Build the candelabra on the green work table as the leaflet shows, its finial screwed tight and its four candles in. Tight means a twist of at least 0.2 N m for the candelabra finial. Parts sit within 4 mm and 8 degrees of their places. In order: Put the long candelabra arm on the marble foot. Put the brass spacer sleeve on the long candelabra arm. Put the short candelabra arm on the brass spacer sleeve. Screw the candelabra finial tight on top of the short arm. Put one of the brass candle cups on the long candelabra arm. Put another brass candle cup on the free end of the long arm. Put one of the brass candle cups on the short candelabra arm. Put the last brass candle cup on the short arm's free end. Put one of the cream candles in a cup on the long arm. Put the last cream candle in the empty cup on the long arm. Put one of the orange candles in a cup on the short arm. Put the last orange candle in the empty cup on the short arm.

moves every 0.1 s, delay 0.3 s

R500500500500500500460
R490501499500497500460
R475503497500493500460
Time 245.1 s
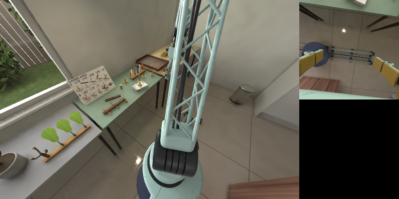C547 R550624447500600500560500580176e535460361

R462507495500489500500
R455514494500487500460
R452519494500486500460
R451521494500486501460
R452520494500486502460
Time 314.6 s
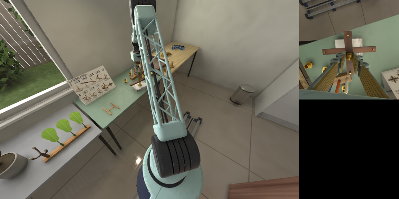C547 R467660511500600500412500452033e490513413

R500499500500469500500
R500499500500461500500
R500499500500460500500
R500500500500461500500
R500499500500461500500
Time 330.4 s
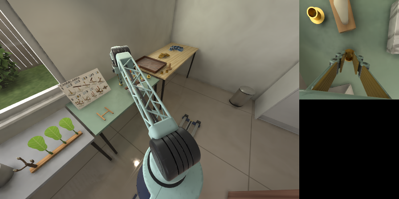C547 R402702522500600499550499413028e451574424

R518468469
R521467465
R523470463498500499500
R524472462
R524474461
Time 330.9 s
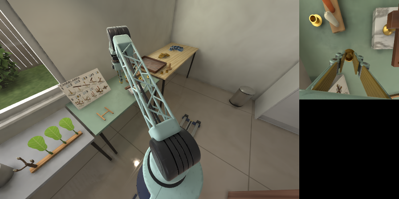C547 R409684511499600502550502413028e454546417

R524475461
R524477461
R525479460
R523488464
R518498472
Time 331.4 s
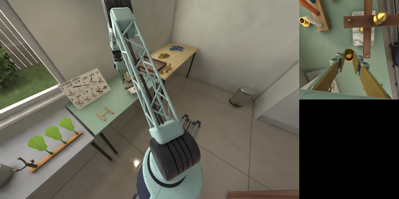C547 R423668488499600503550503414028e464510402

R511506484
R504505494
R500504500
R499504501
R500503500
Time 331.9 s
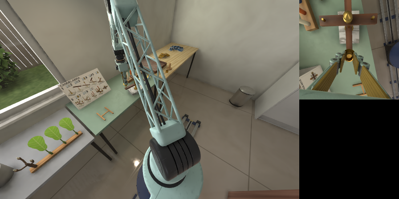C547 R432666475499600501550501413028e468500396

hold
hold
hold
R500503500
R500507500
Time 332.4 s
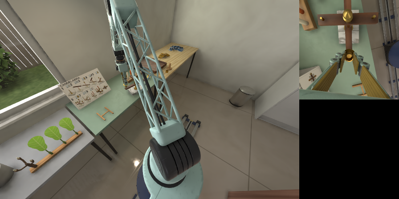C547 R431668475500600500550500413028e467502397

R500510500
R500510500
R500509500
R500507500
R500503500
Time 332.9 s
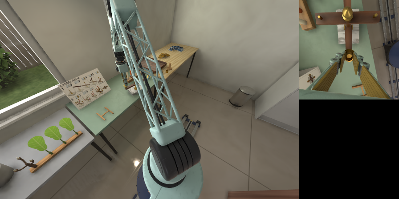C547 R431671475500600500550500413028e467504399

R500501500
hold
hold
R500502500500500500528
hold
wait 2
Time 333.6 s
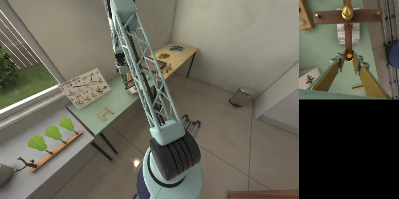C547 R431673475500600500550500413028e466505399

hold
hold
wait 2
R500486500500499500500
R498473502500498500500
R494467506500492500500
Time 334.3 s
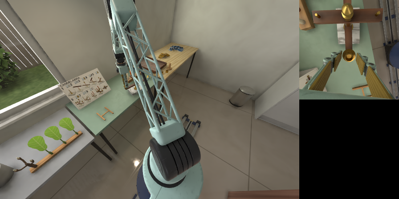C547 R431674475500600500550500413056e466505399

R490472511500486500500
R486476515499484500500
R483477517499484500500
R481482520500484500500
R481484520500484500500
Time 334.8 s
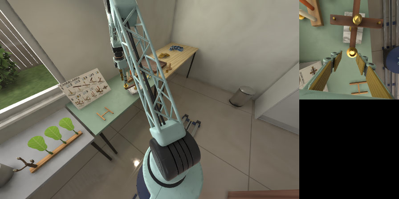C547 R428660478500600500563500422056e467500396

R483491517500489500500
R486500514
R492505507501499501500
R497506503
hold
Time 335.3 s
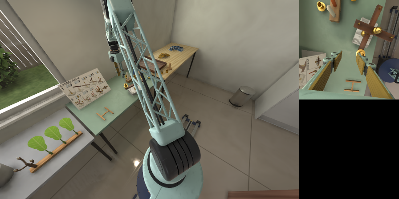C547 R418652488501600499580499440056e463506399

hold
hold
hold
hold
B500495500
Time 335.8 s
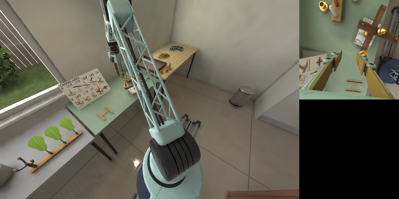C547 R418653489500600500580500441056e462507399

B500486500
B500474500
B500464500
B500456500
B500449500
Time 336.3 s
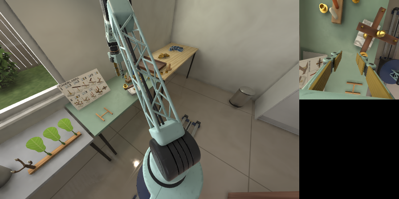C547 R418653489500600500580500440056e462507398

B500443500
B501440500
B501438500
B500438500
B500440500
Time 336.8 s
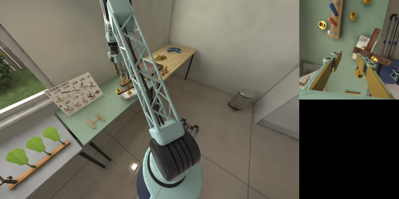C547 R418653489500600500580500440056e462507399

B500443500
B500448500
B501454500
B501463500
B500472500
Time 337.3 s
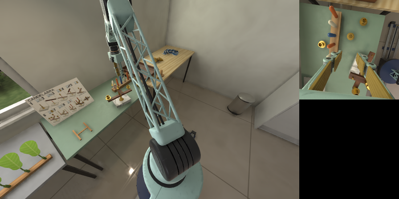C547 R417653489499600500580500440056e462507399

B500483499
B500493500
hold
hold
hold
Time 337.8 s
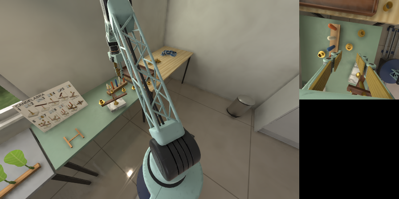C547 R418653489499600499580500440056e463507399

hold
hold
R500514500
R500527500
R500536501
R501534501
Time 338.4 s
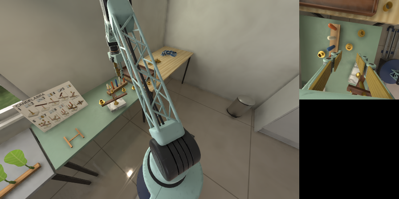C547 R418653489500600500580500441056e462508400

R500533501
R500534500
R500534499
R500535500
R500534500
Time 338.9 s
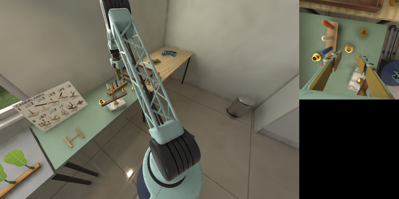C547 R418672489500600499580500440056e459518406

R500534500
R500534500
R500534500
R500527499501500500500
R500519500
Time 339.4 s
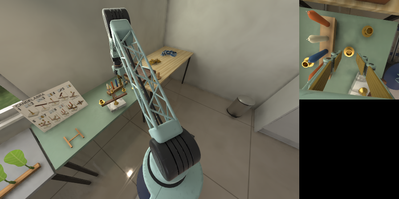C547 R418689489500600499580499440056e457527410

R500509500
hold
hold
hold
R500501500500500500460
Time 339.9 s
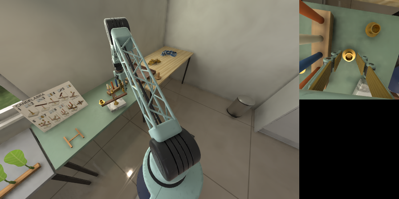C547 R418702489500600500580500441056e455536413

R500500500500500500460
R500500500500500500460
R500500500500500500460
R500500500500500500460
R500500500500500500471
